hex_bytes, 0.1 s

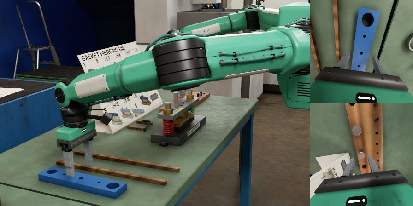R 82 411 1819, 0 100 0, 90 0 -43, 42. L -216 456 1039, 1 100 1, -47 1 -88, 70. Base. Camera 513, -1 26 96, 100 3 0

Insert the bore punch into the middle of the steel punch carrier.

8018018458008008009DF8008008008008008005D4800800800
